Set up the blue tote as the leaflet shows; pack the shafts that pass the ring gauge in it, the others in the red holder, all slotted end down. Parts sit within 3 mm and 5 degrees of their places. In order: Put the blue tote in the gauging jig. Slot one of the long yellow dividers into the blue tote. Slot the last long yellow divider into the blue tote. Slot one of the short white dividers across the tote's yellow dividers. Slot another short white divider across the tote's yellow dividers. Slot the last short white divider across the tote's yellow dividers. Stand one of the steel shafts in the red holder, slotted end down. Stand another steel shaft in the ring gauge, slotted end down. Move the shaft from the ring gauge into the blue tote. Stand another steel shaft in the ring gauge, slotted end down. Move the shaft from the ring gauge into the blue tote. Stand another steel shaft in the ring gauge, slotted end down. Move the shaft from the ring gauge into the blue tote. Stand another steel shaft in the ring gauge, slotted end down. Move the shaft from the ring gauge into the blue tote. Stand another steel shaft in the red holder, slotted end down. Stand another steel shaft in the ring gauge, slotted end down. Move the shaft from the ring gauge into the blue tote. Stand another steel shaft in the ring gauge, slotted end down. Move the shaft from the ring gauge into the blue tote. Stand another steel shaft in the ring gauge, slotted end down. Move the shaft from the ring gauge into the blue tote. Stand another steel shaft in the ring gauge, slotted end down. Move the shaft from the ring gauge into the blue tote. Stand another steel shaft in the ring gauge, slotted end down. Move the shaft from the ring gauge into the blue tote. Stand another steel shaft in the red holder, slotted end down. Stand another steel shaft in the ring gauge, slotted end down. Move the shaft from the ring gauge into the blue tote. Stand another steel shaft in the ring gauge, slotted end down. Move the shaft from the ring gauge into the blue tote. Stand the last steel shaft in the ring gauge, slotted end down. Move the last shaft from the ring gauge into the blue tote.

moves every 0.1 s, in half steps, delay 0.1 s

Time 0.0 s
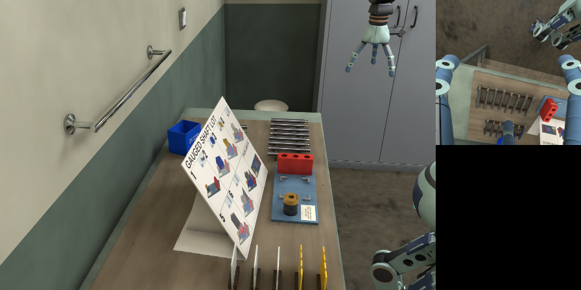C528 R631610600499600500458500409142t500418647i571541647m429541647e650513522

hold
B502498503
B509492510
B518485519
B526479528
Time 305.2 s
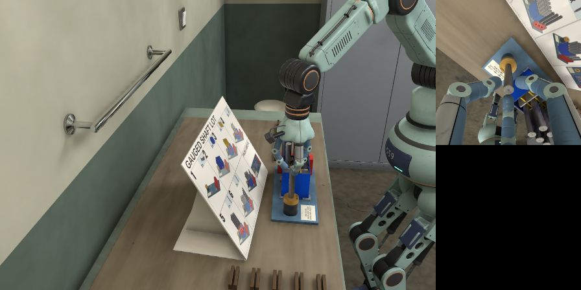C528 R546640486499600500490500600023t500481647i517510647m483510647e611539530

Rt500505500i495497500m505498500
Rt500505500i495497500m505497500
Rt500501500i499500500m502498500
Rt500508496i489494494m510494494
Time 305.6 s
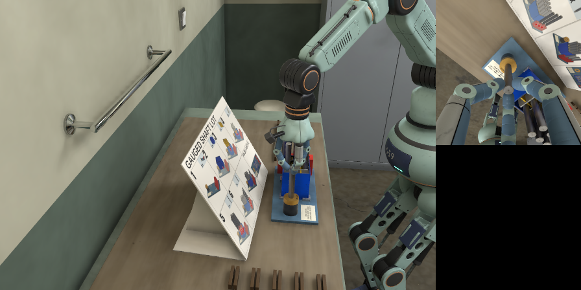C528 R546640486499600500490500600013t500486647i512507648m487508648e611539530

Rt500515491i480488486m520489487
Rt500516491i479488486m520489486
Rt500514492i481489487m518490488
Rm518489488
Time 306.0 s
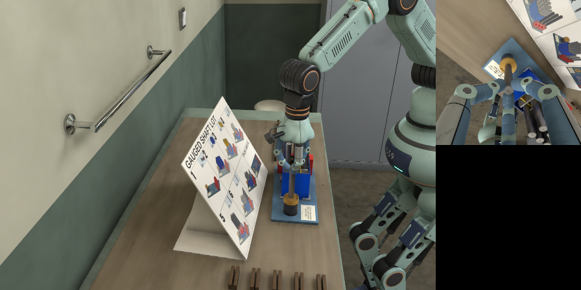C528 R546641486500600500490500600010t500487646i511506647m488507646e611539530

hold
R503498500
R503496500
R503490500
R500482500
R500476500
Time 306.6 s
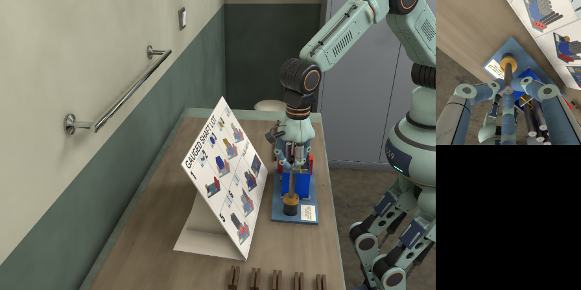C528 R547640486499600500490500600010t500487646i511506646m488507646e612539530

R500472500t500515492i480489487m519489487
R500470500t500517490i478488484m521488485
R500472500501500499500t500519489i475486482m524486483
R500470500t500520488i474486481m525486482
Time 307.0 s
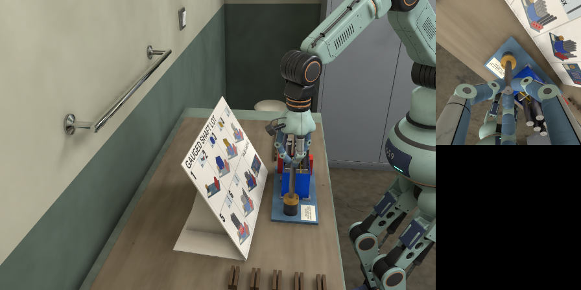C528 R547634486499600500490500600010t500487646i511506646m488507646e613537531

R500460500
R500450503
R501442516
R499438533
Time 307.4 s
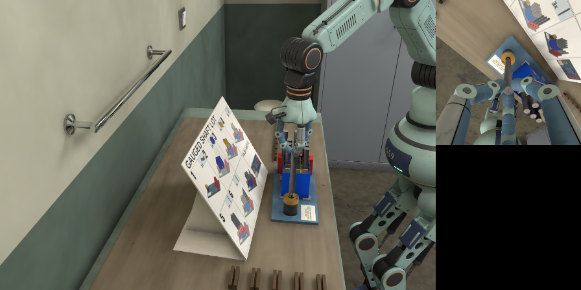C528 R547626487500600500490500600009t500488646i511506646m489507646e615535532

R493448564
R492462588
R499468592
R506472582
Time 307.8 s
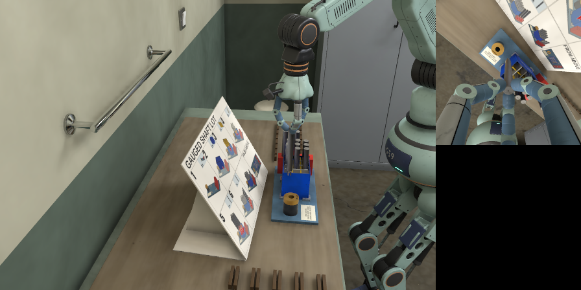C528 R545615499500600500490500600009t500488646i511506646m489507646e619529540

R510490555
R510508530
R506516511
R501514504
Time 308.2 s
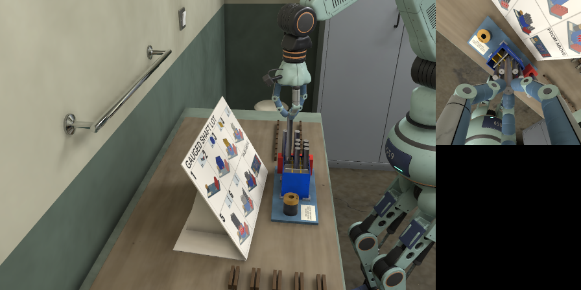C528 R547613512500600500490500600009t500488646i511506646m489507646e623524546

R500510500
hold
hold
hold
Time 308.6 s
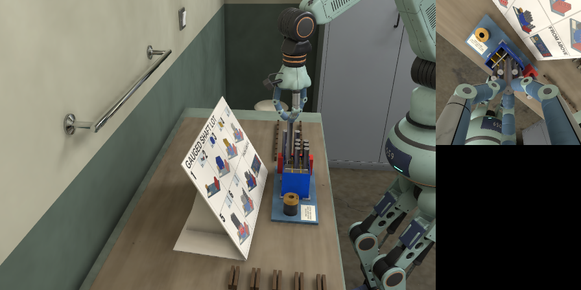C528 R547615512500600500490500600009t500488646i511506646m489507646e623524546

R501510499
R501526496501500501500
R501552496
R500576497501500501500
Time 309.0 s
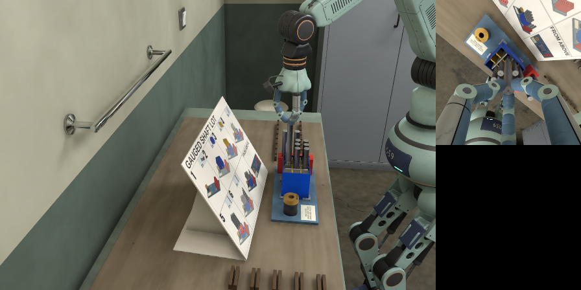C528 R547618512500600501490499600009t500488646i511506646m489507646e622525545

R499582499
R500576500
R500552500
R500526500
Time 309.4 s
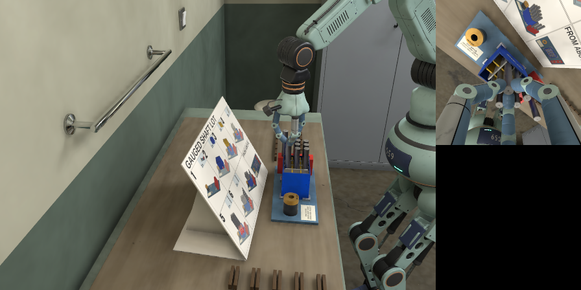C528 R547635512499600502490498600009t500488646i511506646m489507646e617530542

R501514499
R501510499
R500504500
hold
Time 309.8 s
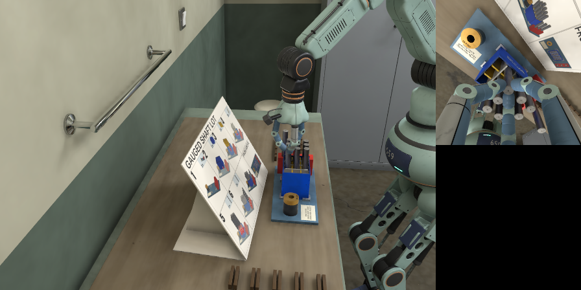C528 R547640511499600501490498600009t500488646i511506646m489507646e615531542

hold
Rt500501497i492496494m505497497
Rt500492499i506503500m501500500
Rt500493498
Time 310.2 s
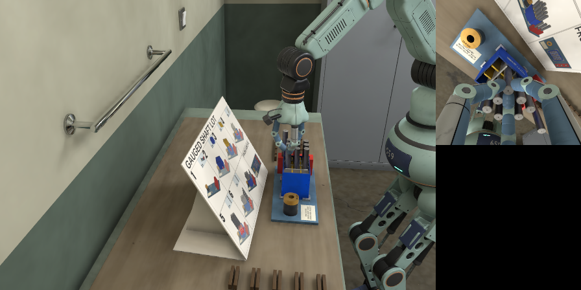C528 R547640512499600501490498600011t500486645i512506646m488507646e615531542

Rt500492498i505504499m501500500
R500502500t500497500i504504500
Rt500501501i501501500
Rt500504502i499500501
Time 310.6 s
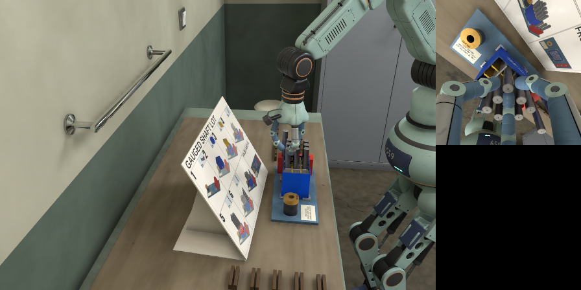C528 R547640512499600501490498600020t500478644i517510645m489507646e615531542

Ri498499501
hold
Ri499499500
hold
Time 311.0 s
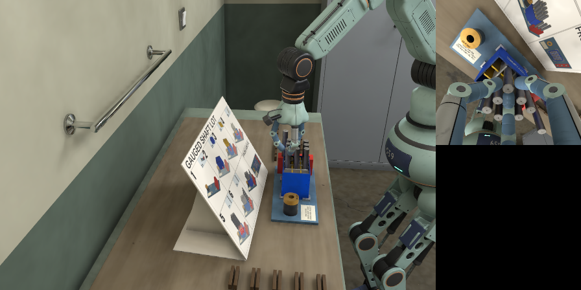C528 R547640512499600501490498600017t500482645i516509646m489507646e615531542

hold
R500472500t500493501i506503500m489506500
R500446503500498500500
R494442517500484500500t500494501
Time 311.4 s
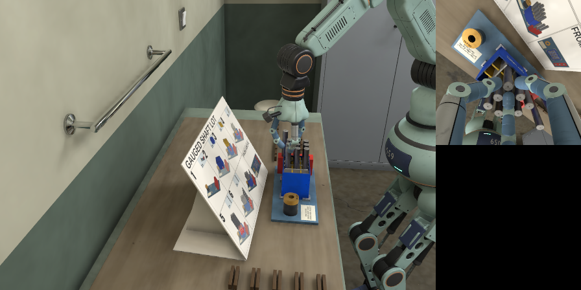C528 R547636512499600501490498599023t500479646i518510646m485509646e616530542

R483452534501466499500
R473470547500450497500
R470490555500440497500
R468502561501434499500
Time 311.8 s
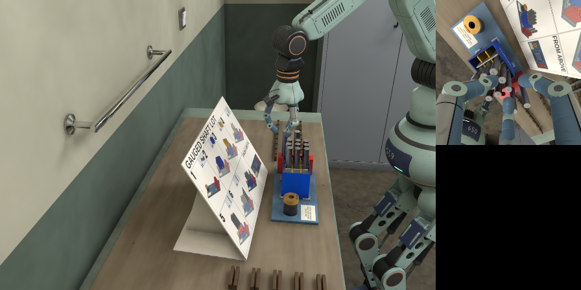C528 R543627519499600501462499592034t500475647i522512646m478513646e618528546

R468506561501434499500
R468510561500434500500
R468514561500436500500
R466516562501434499500
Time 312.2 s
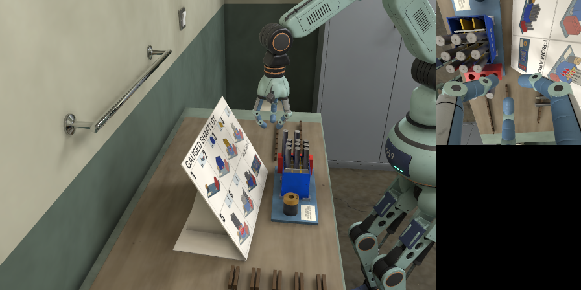C528 R536629533499600500423499563034t500475647i522512646m478513646e614530550

R465518564501434499500
R466520562500436500500
R466520562500434500500
R465520561500434500500
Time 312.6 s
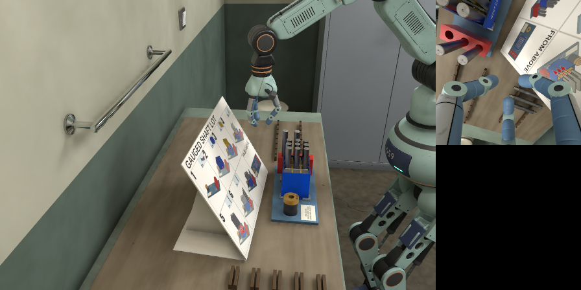C528 R529633547500600500402500519034t500475647i522512646m478513646e608534555

R463524562501436499500
R462526564503436500500
R463526565501434501500
R463526565500434500500
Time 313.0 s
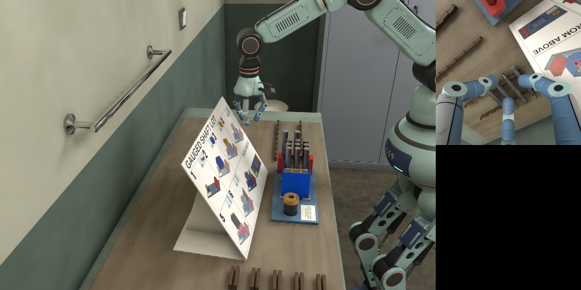C528 R520638560500600501405500470034t500475647i522512646m478513646e601540560

R463528565500434500500
R462532567500434500500
R461532565500436500500
R462536567500434500500
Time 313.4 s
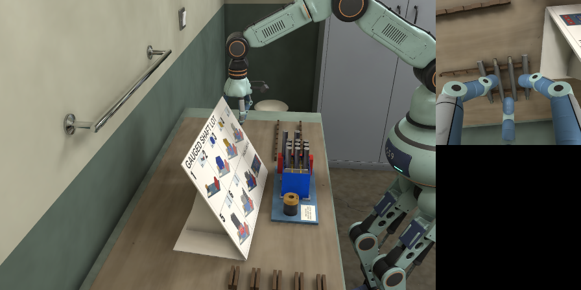C528 R512644575500600500430500428034t500475647i522512646m478513646e594549567

R462542567501434501500
R463556565501438501500
R468566558500444500500
R477566537499462501500
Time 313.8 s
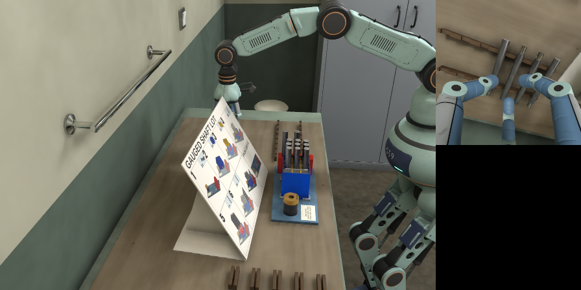C528 R504655589501600500471500404034t500475647i522512646m478513646e587563574

R489556517500482503500
R497532506
R500510500
hold
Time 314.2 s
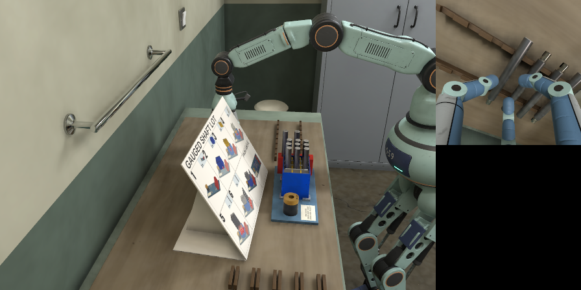C528 R502665593500600500484500401034t500475647i522512646m478513646e583573578

hold
R501518499
R501538499
R500544497
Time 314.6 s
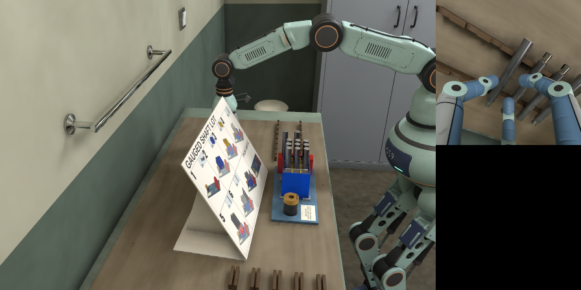C528 R502667593500600500484500401034t500475647i522512646m478513646e583574578

R499538499
R500522500
hold
R500500500
